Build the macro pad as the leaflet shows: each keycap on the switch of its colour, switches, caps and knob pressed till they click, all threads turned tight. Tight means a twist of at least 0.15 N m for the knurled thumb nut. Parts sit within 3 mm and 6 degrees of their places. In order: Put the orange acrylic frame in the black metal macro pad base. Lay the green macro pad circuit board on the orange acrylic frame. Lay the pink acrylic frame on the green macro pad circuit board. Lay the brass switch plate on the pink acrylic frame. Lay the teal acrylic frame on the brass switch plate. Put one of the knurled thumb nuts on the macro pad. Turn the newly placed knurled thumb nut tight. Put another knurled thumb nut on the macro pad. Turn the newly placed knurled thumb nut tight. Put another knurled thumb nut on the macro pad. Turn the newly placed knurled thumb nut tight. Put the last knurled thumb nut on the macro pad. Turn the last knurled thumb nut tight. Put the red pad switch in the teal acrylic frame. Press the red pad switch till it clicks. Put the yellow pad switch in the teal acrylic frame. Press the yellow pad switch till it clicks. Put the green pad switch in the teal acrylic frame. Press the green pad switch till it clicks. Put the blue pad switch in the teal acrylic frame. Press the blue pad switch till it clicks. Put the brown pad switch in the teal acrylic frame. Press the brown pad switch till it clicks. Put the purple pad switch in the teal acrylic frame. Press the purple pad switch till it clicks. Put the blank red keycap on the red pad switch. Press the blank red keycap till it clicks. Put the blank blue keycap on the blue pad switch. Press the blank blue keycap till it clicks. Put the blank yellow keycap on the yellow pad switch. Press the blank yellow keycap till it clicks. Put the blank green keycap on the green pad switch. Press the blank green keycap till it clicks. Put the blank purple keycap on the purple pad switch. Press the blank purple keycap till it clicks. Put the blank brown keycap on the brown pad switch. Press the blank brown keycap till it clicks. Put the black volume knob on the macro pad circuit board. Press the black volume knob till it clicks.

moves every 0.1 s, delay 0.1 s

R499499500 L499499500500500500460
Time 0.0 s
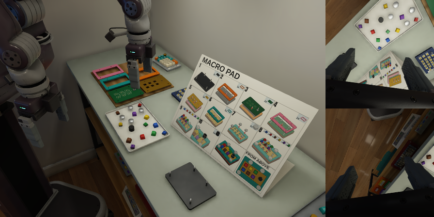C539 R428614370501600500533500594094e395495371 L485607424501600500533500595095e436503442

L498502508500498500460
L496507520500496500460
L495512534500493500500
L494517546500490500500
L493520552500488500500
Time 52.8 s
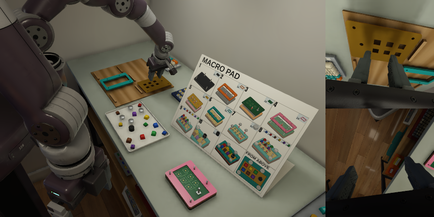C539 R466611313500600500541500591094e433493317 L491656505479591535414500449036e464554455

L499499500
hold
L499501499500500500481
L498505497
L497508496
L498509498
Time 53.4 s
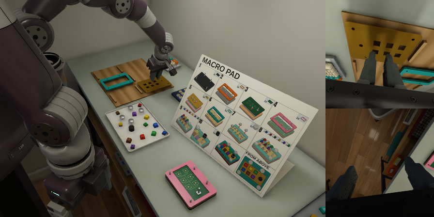C539 R466611313500600500541500591094e433493317 L491658505479591535414500449017e464556455

L499509499
L499509499
L499508499
L499506499
L499504499
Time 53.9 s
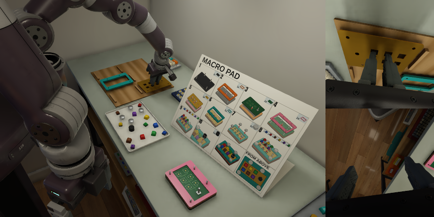C539 R466611313500600500541500591094e433493317 L491663504479591535414500449017e465560455

hold
hold
hold
L499499500
L499499500500500500483
hold
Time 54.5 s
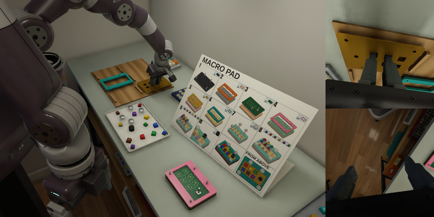C539 R466611313500600500541500591094e433493317 L491664504479591535414500449015e465561455

hold
hold
L499497499
L499485499
L500470497500501500500
L501457488500506500500
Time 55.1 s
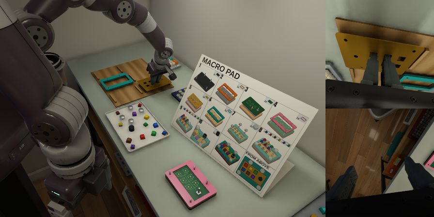C539 R466611313500600500541500591094e433493317 L491658504479591535414500449012e464555455

L503448479500511500500
L504444473500514500500
L503448469500515501500
L497461460500515501500
L491474451499516501500
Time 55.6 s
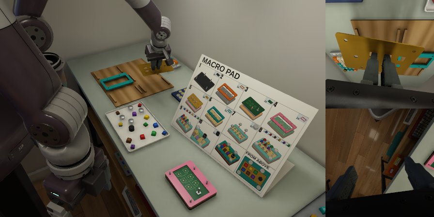C539 R466611313500600500541500591094e433493317 L493633489489591540404501473012e457530441

L486486446499516501500
L485495443500515500500
L490499441500515500500
L498500440499516501500
L509500441499516501500
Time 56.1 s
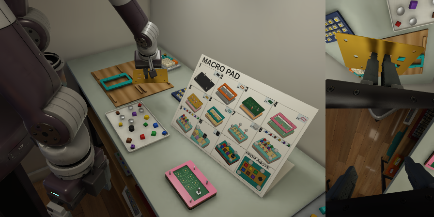C539 R466611313500600500541500591094e433493317 L489629458501591542400500503012e448521424

L517500443499515500500
L518500442499515500500
L515500441499515500500
L510499440499516500500
L506499440499516500500
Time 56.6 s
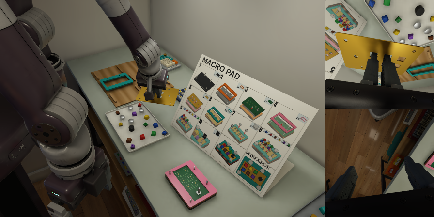C539 R466611313500600500541500591094e433493317 L497629426512591540405499531012e449521409

L506500439499515500500
L510500440499515500500
L521500443499516500500
L530500447499516500500
L536501450499516500500
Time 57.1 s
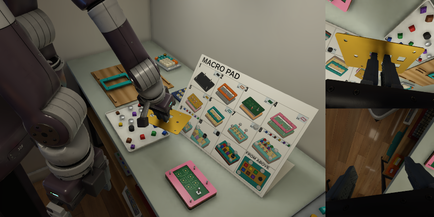C539 R466611313500600500541500591094e433493317 L507630395522591535417499556012e452525395

L537504452499516500500
L532516455499517499500
L524530459499518499500
L515541465499517499500
L509546471499515499500
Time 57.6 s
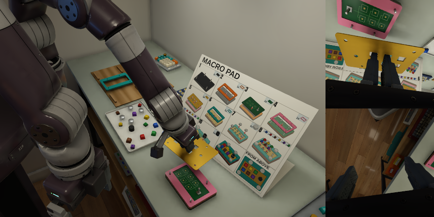C539 R466611313500600500541500591094e433493317 L522642373531591526438499579012e462540383

L504538479499512499500
L502527486499508500500
L501513493499504500500
hold
L498499500
